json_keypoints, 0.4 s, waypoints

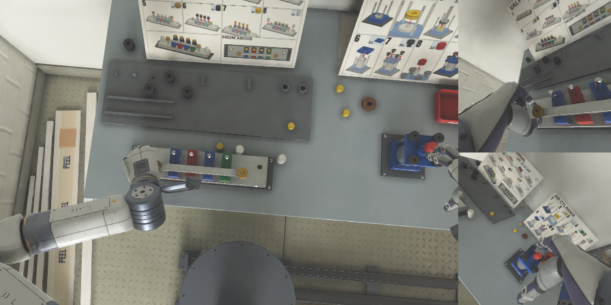R 439 -373 233, 0 0 -100, 95 30 0, 96, tips 15 -12 123, 21 106 124, 4 106 125, -13 107 122, -28 104 102. L 429 267 100, 0 1 -100, -92 -40 0, 8, tips 13 -31 124, 15 -65 125, 7 -44 69, -10 -40 60, -21 -40 55. Camera 325 85 1078, 16 0 -99, 9 -100 1
{"right": {"points": [439.2, -372.4, 353.4, 383.9, -390.3, 233.5, 494.5, -355.2, 233.4], "thumb": [15.0, -12.1, 123.1], "index": [21.1, 105.7, 124.2], "middle": [4.0, 106.4, 125.3], "ring": [-12.5, 106.8, 121.6], "little": [-28.1, 104.4, 102.2]}, "left": {"points": [428.9, 265.8, 220.0, 416.0, 260.9, 100.0, 442.2, 272.2, 100.1], "thumb": [13.4, -31.1, 123.8], "index": [14.9, -65.4, 125.1], "middle": [6.7, -43.7, 68.6], "ring": [-9.9, -40.0, 60.3], "little": [-20.8, -39.7, 54.6]}}

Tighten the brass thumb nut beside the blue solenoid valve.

{"right": {"points": [439.0, -373.1, 353.2, 383.7, -391.0, 233.3, 494.3, -355.9, 233.2], "thumb": [14.9, -12.0, 123.1], "index": [21.1, 105.6, 124.3], "middle": [3.9, 106.3, 125.3], "ring": [-12.6, 106.7, 121.6], "little": [-28.1, 104.3, 102.2]}, "left": {"points": [429.3, 264.4, 220.1, 419.6, 263.8, 100.1, 439.6, 265.1, 100.2], "thumb": [20.1, -65.0, 108.7], "index": [21.6, -29.3, 107.3], "middle": [6.6, -43.7, 64.7], "ring": [-9.9, -41.0, 57.9], "little": [-21.2, -40.6, 52.0]}}
